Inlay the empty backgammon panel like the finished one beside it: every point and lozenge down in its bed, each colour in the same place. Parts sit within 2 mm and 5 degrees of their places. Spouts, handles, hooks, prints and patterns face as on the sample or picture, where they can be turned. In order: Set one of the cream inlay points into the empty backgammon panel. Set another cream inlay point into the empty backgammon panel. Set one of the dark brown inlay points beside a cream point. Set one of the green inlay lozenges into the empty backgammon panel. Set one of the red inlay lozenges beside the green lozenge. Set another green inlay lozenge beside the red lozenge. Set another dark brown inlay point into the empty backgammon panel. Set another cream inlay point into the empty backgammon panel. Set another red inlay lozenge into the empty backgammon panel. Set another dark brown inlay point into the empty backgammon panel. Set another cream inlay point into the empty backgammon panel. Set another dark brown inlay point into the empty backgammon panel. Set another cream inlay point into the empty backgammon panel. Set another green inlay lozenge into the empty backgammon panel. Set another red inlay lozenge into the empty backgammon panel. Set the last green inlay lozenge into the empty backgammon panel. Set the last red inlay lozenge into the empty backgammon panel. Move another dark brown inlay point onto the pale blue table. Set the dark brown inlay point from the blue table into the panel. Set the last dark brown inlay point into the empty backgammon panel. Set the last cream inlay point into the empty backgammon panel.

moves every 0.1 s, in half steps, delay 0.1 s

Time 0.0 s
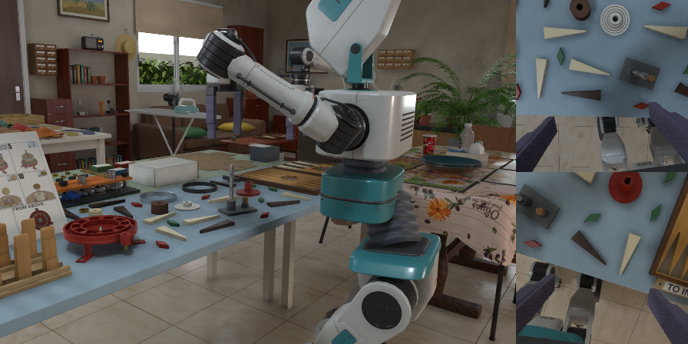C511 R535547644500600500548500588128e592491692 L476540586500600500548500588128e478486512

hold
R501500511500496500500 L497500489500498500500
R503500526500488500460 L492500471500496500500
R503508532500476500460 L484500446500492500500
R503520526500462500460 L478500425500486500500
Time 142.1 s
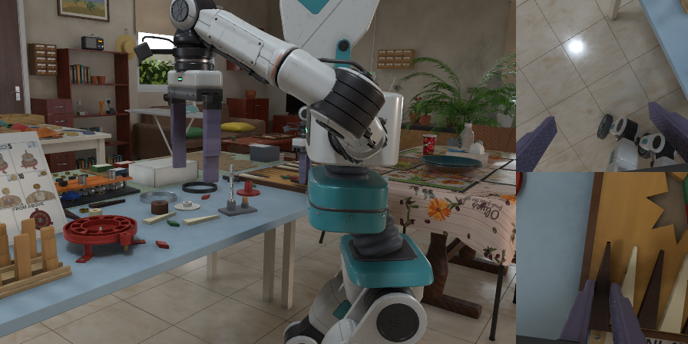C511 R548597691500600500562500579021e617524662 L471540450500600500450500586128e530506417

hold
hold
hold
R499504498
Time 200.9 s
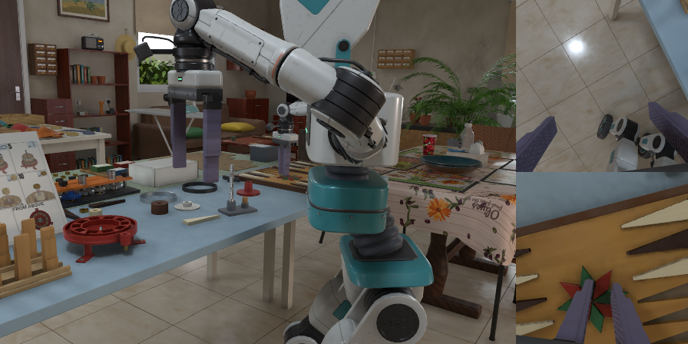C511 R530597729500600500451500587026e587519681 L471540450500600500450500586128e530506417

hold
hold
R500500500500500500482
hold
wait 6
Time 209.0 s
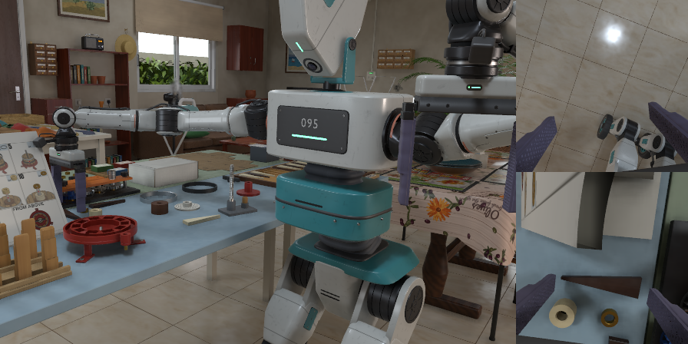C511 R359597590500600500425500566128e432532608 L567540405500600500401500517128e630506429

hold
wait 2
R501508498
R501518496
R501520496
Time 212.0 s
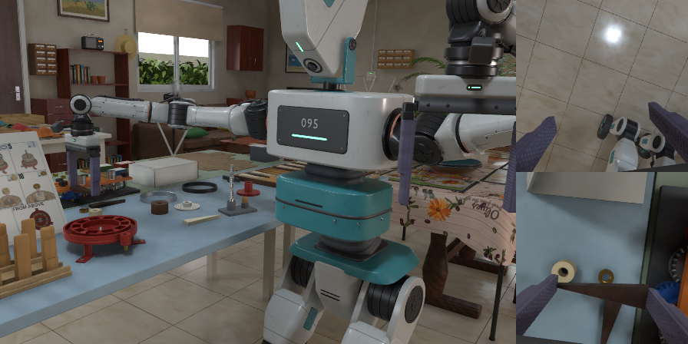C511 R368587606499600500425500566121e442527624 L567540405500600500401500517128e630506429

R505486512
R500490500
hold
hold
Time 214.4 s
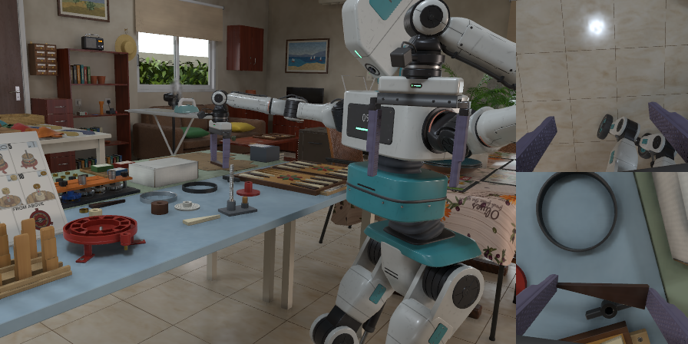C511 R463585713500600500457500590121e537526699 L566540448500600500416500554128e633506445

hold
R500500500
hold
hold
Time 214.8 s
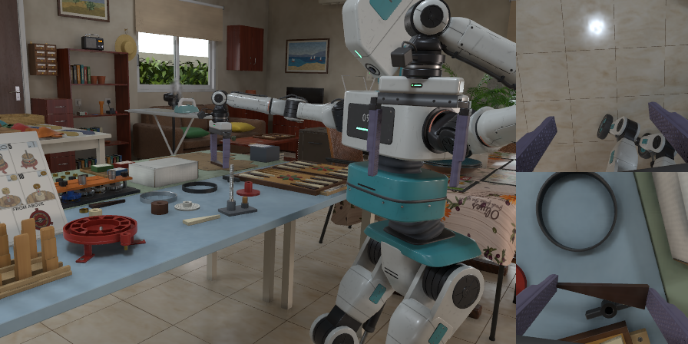C511 R464585713500600500457500590121e537527699 L566540448500600500416500554128e633506445

hold
R504498480
R510496459500498500500
R516496436
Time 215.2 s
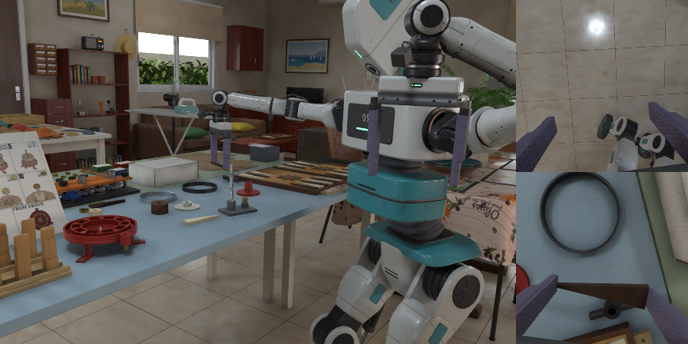C511 R464585709500600500456499590121e539526700 L566540448500600500416500554128e633506445

R519498418498496499500
R519498410498494499500
R520498408498494499500
R520500408498496499500
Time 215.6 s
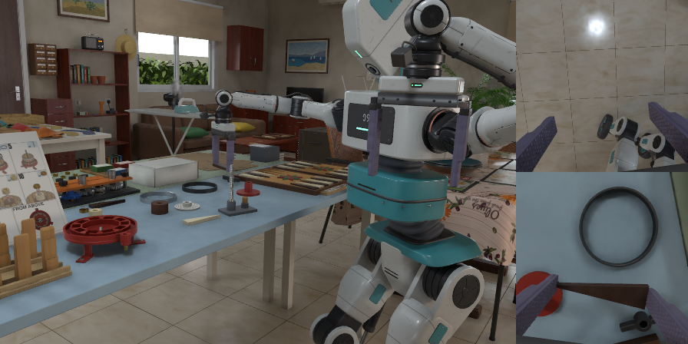C511 R469584690499600501453499588121e543524701 L566540448500600500416500554128e633506445

R520500408499494498500
R520500408499494498500
R520502408498494499500
R519506412498494499500
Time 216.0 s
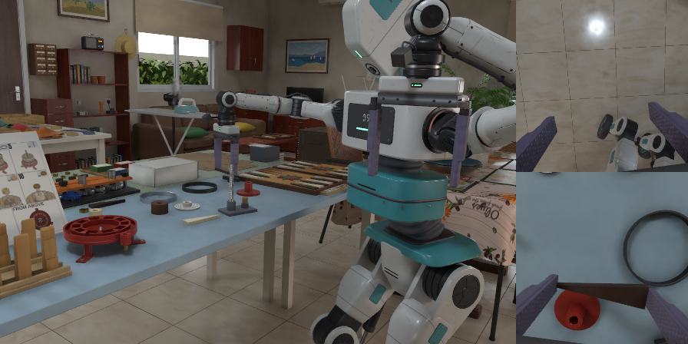C511 R472585672500600500450500587121e542525701 L566540448500600500416500554128e633506445

R518516416500494500500
R514546435500494500500
R510570459498494499500
R506570479
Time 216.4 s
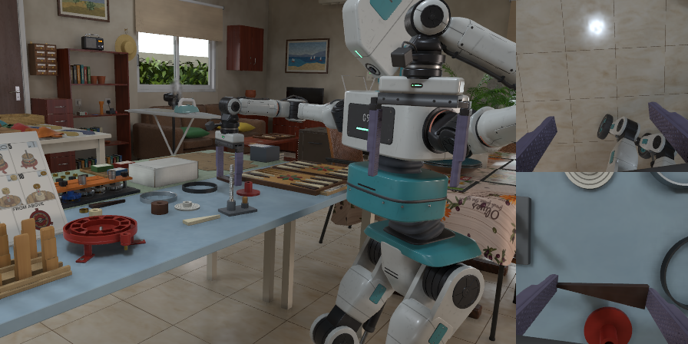C511 R476592656500600501446499584121e537527699 L566540448500600500416500554128e633506445

R502558492498498499500
R499538498500498500500
R498522499
hold
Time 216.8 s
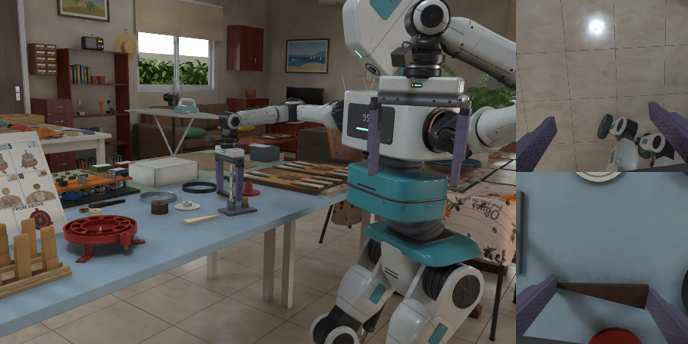C511 R476603654500600500445500583121e536529698 L566540448500600500416500554128e633506445

hold
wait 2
R502502501
R502506501499500502510
hold
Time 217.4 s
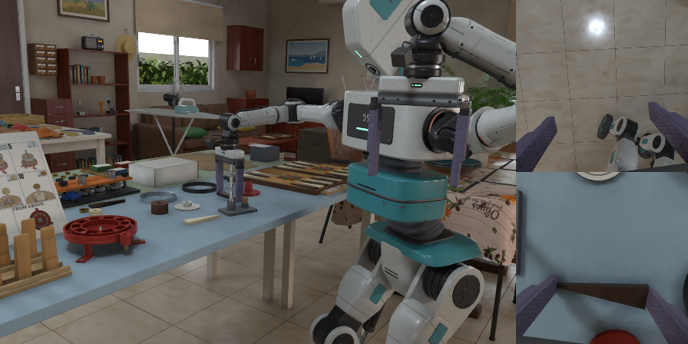C511 R476604654500600500445500583121e537529698 L566540448500600500416500554128e633506445

hold
hold
hold
hold
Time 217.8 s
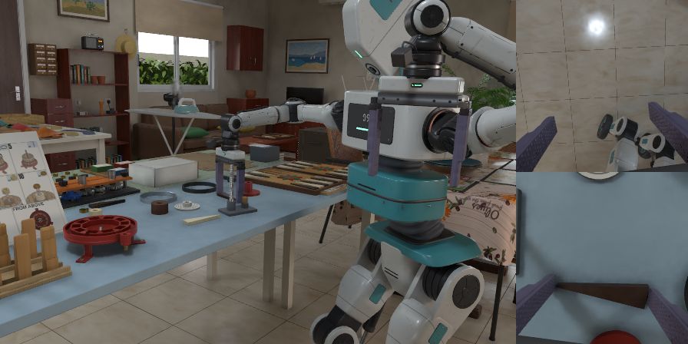C511 R476604654499600500445500583128e537528699 L566540448500600500416500554128e633506445

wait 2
R500488500
R500476500500500500460
R500468500500500500460
R500468500500500500460
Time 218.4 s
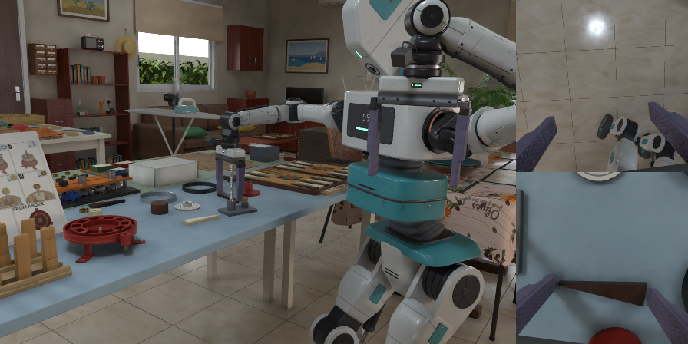C511 R476601654499600500445500583128e537528699 L566540448500600500416500554128e633506445

R500482500501506498500
R500494500501514498460
R498500499500528500460
R500500500500542500471
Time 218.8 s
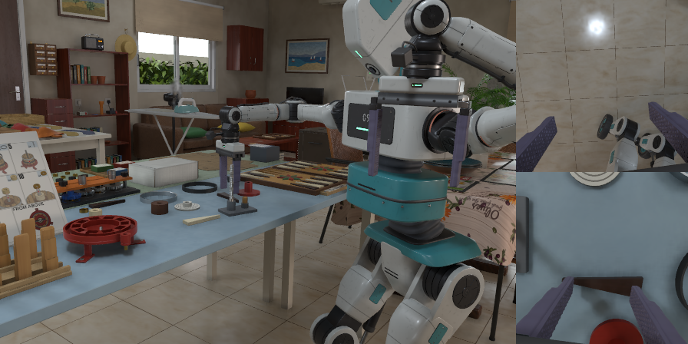C511 R476597654500600500452500587059e537528699 L566540448500600500416500554128e633506445

R500500500500552500500
R499500502500558500500
R499500502500560500500
R500500500500562500500
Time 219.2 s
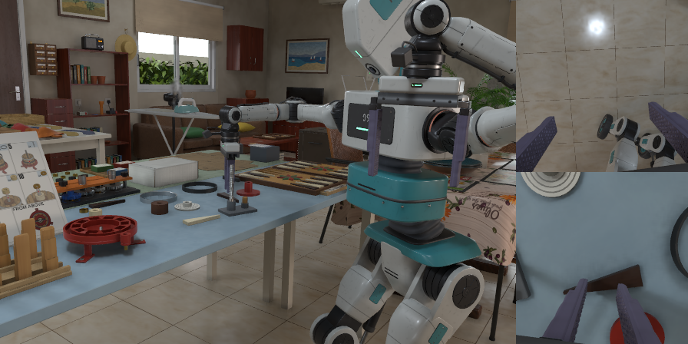C511 R476597654500600500490500600040e537528699 L566540448500600500416500554128e633506445

R500502500500562500500
R500502500500562500500
R498500501500562500500
R498498501500560500500
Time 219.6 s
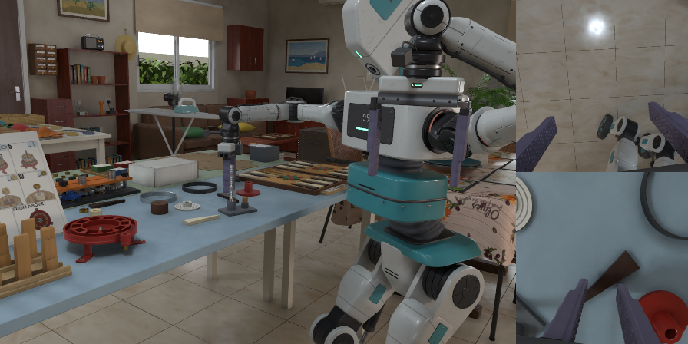C511 R476597654500600500531500595040e537528699 L566540448500600500416500554128e633506445

R500500500500560500500
R500500500500560500500
R500500500500550500500
R500500500500538500500
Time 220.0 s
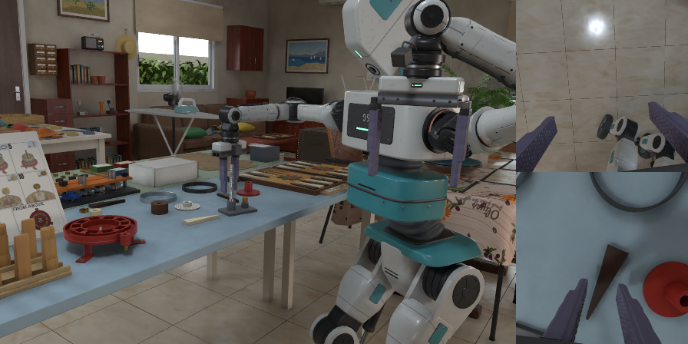C511 R476597655500600500574500568040e537528699 L566540448500600500416500554128e633506445

R500500500500522500500
R500500500500510500500
hold
hold
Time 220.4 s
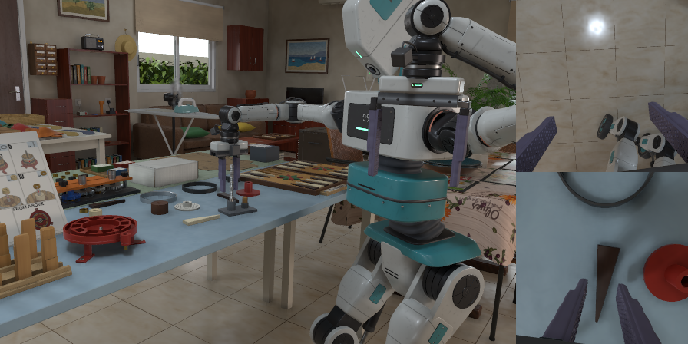C511 R476597655500600500583500556040e537528699 L566540448500600500416500554128e633506445

R501516502500500500496
R501528502
R501528502
R500522500
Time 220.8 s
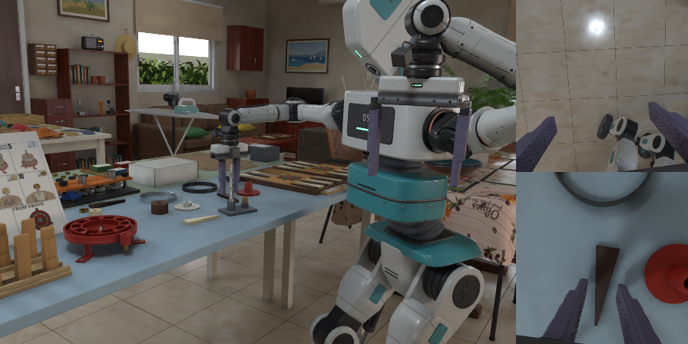C511 R476601655500600500583500556038e537528699 L566540448500600500416500554128e633506445

R500516500
R500510500
hold
hold
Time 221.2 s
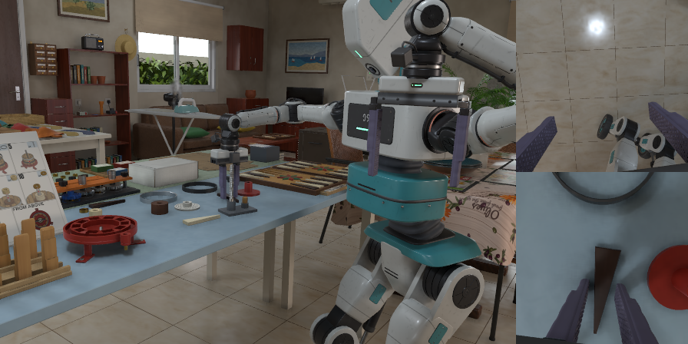C511 R476604655500600500583500556036e537529699 L566540448500600500416500554128e633506445

R500500500500500500476
hold
hold
hold
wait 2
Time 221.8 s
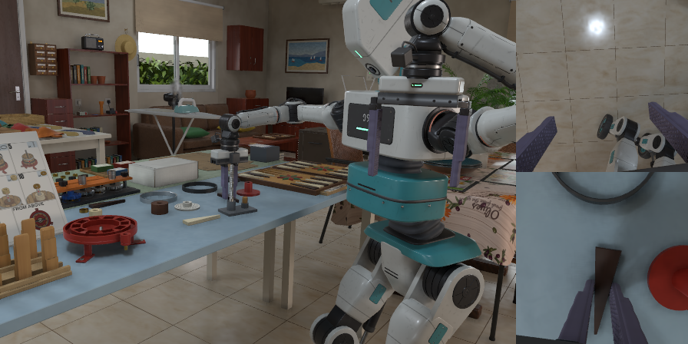C511 R476604655500600500583500556022e537529699 L566540448500600500416500554128e633506445

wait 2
R500480500
R501456502500498500500
R503430511500496500500
R508418523500496500500
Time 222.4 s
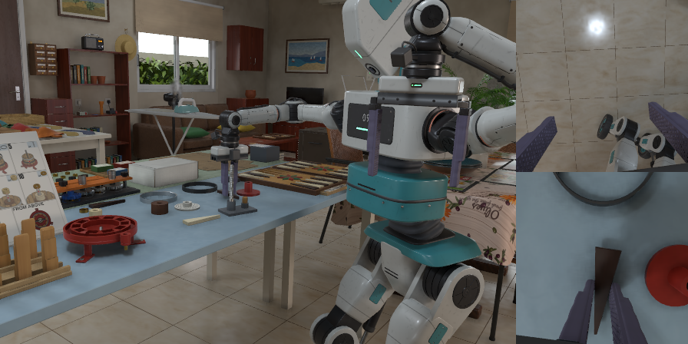C511 R476598655500600500582500557021e538527699 L566540448500600500416500554128e633506445

R517432549500494500500
R527456572500492500500
R534478586500492500500
R536494593501492498500
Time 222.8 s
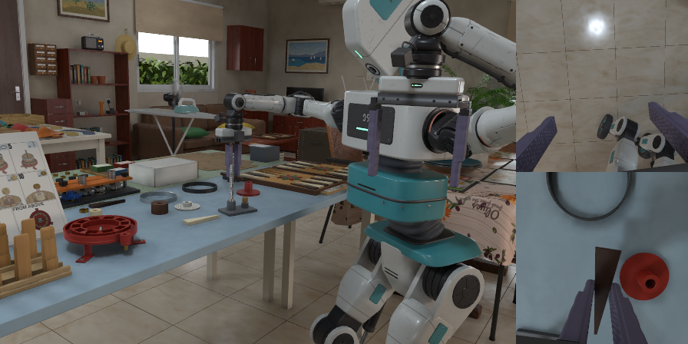C511 R481585668499600500579501561021e550519704 L566540448500600500416500554128e633506445

R537502596501494498500
R537502598500494500500e564472510
R537500598500492500500e559478506
R535500595500492500500e549484503
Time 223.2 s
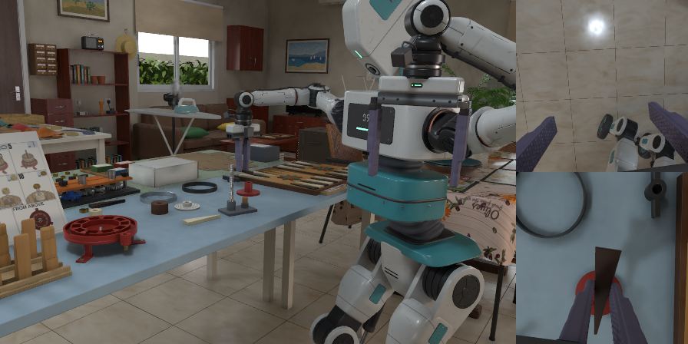C511 R489585689500600499576501565021e564512706 L566540448500600500416500554128e633506445

R535500595502492499500
R535500595502492501500
R537500596502492501500
R537500596502492501500
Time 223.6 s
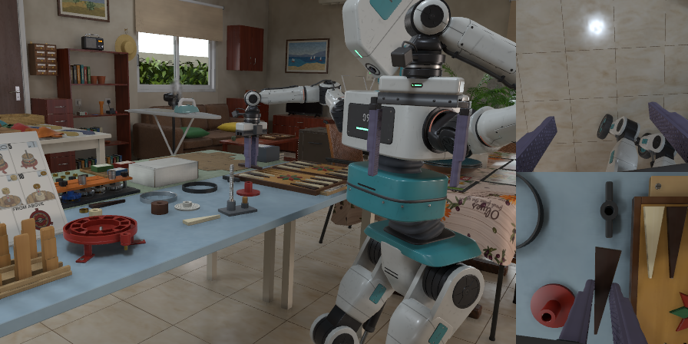C511 R497585710500600500572501570021e573510706 L566540448500600500416500554128e633506445

R535502595500492500500
R535504597500492500500
R535510595502492499500
R536518593502492499500
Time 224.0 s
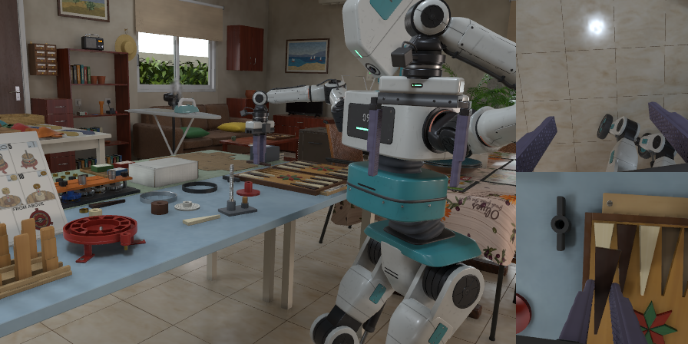C511 R506585731500600499568501574021e576510706 L566540448500600500416500554128e633506445

R535528591502492501500
R530538583502494501500
R522544560502494501500
R511544534
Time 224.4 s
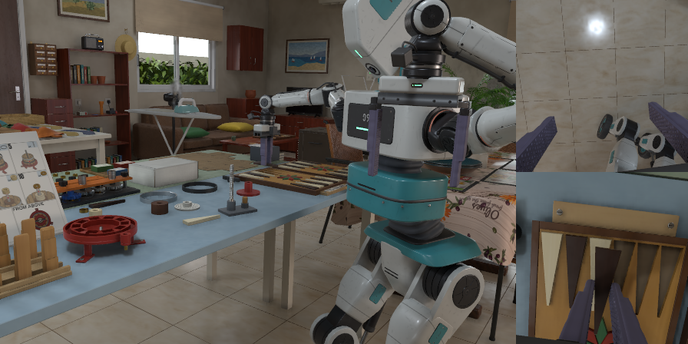C511 R513592750500600499564501577021e573514707 L566540448500600500416500554128e633506445

R504532516502498499500
R501520504
hold
R500502500
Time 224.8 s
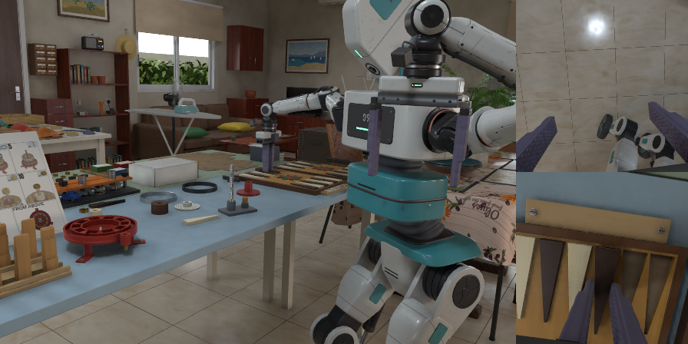C511 R514599753500600500562500578021e571516707 L566540448500600500416500554128e633506445

R500500500
hold
R500500500500498500500
hold
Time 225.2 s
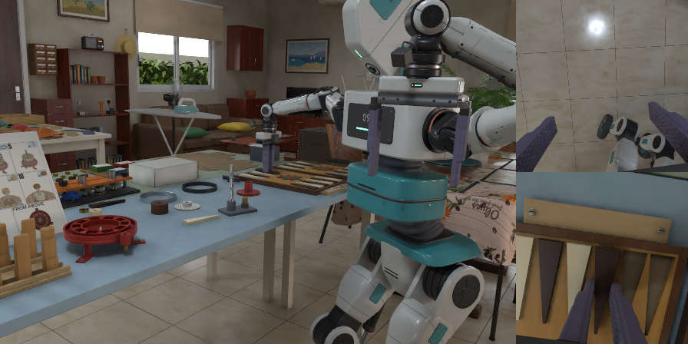C511 R514599753500600500562500579021e571516707 L566540448500600500416500554128e633506445

hold
R500502500
R502504501
R500504500501500502500
R499502498
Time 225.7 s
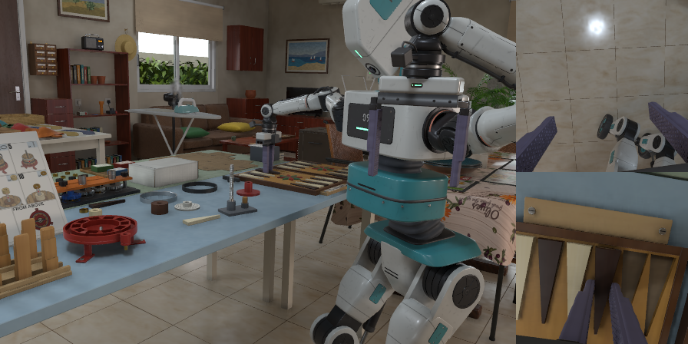C511 R514599753500600500562500579021e572516707 L566540448500600500416500554128e633506445

R500502500500500500500
hold
R500504500
R500502500498500499510
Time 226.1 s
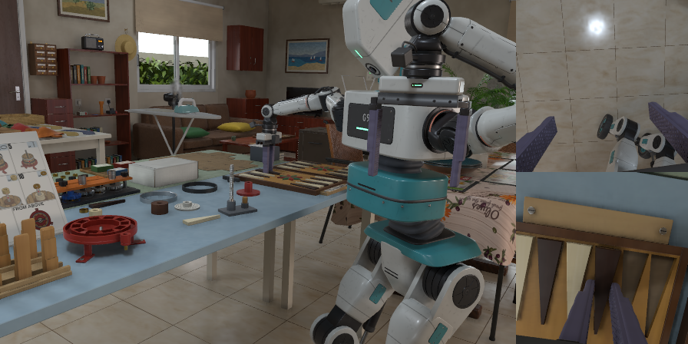C511 R514600753499600500562500579021e572516707 L566540448500600500416500554128e633506445

R500500500498500499505
hold
hold
hold
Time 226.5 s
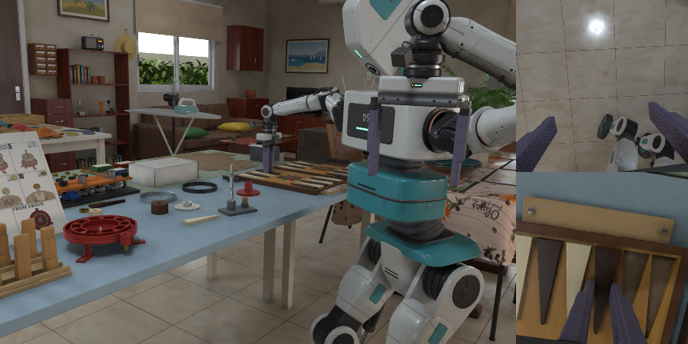C511 R514600753500600500562501579026e571517707 L566540448500600500416500554128e633506445

hold
R500498500
R502488499
R505478497
R505482497
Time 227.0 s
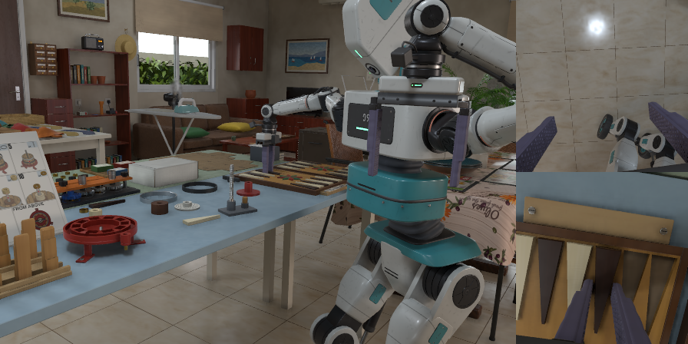C511 R514598753500600500562500579026e572516707 L566540448500600500416500554128e633506445

hold
hold
hold
R500500500500500500481
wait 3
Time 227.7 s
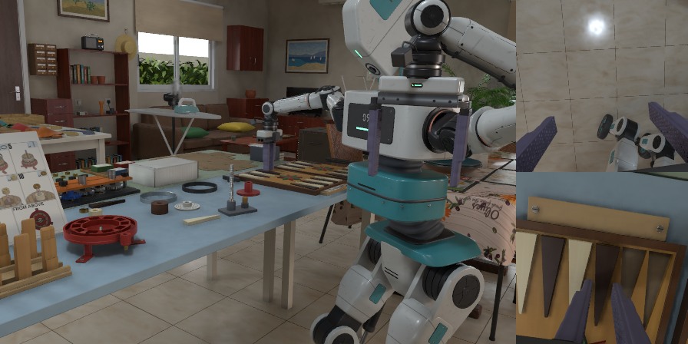C511 R515597753500600500562500579026e573515707 L566540448500600500416500554128e633506445

hold
hold
hold
R500506500
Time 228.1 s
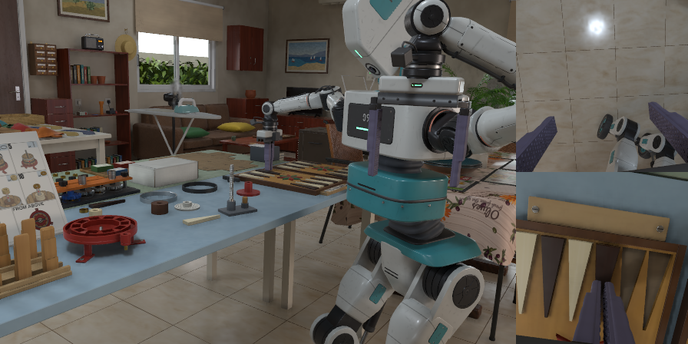C511 R515597753500600500562500579005e573515707 L566540448500600500416500554128e633506445

R500512500
R498518499
R498522499
R498526499
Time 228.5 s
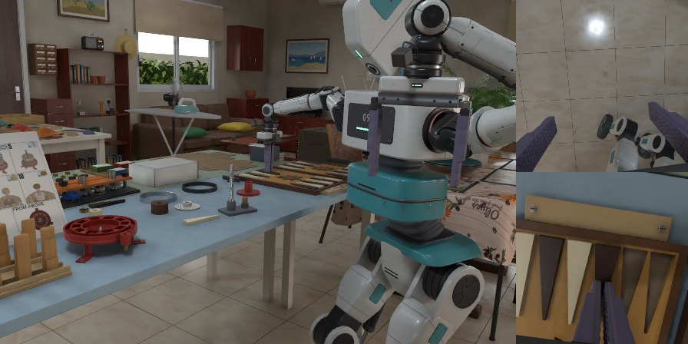C511 R515599753499600500562500579005e572516707 L566540448500600500416500554128e633506445

R498528501
R498530501
hold
hold
R498508499
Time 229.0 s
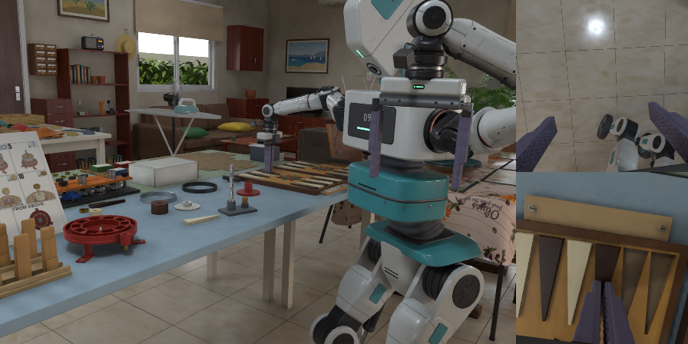C511 R515599753499600500562500579005e571516707 L567541447500600501416499554128e633506445

R498488499
R498472499
R502458501502502501535
R502460501
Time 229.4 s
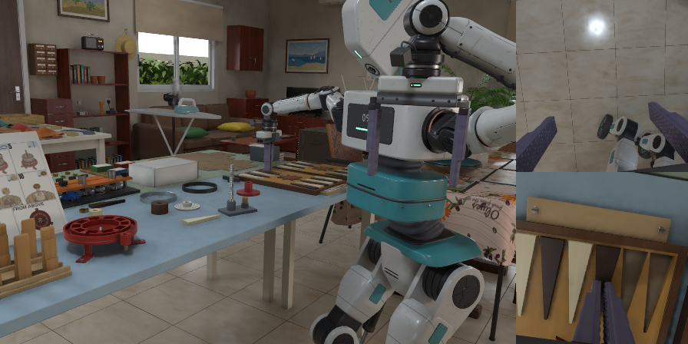C511 R514596753500600500562500579005e572515707 L566540448500600500416500554128e633506445

R499464502500500500500
R500464500
R500466500
R500480500
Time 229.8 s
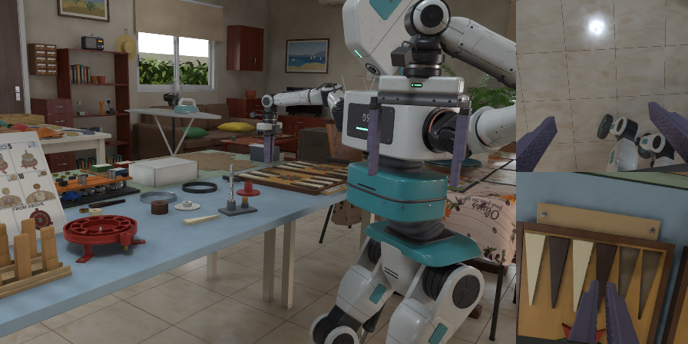C511 R515587753500600500562500578032e573512707 L566540448500600500416500554128e633506445

hold
hold
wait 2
B503500501
B513500504
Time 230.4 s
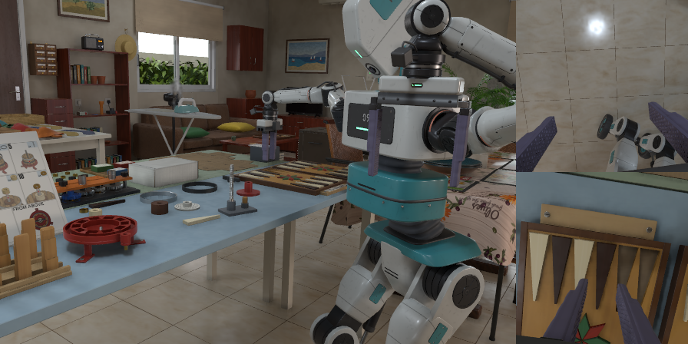C511 R515585753500600500562500578040e573512707 L566540448500600500416500554128e633506445

B527500507
B540500510
B550501513
B557501515
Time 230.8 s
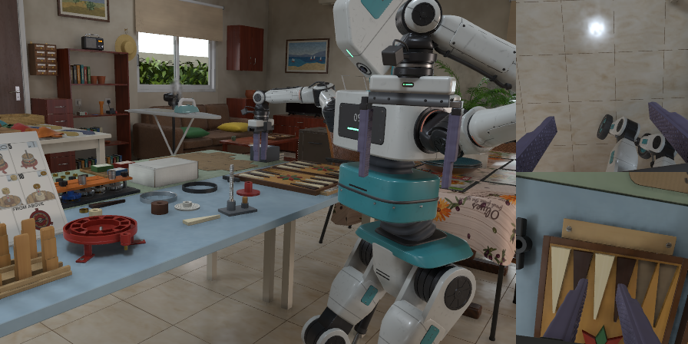C511 R502585747500600500561500580040e561512702 L559540443500600500415500553128e626506442

B561501516
B560501516
B555501515
B547501513
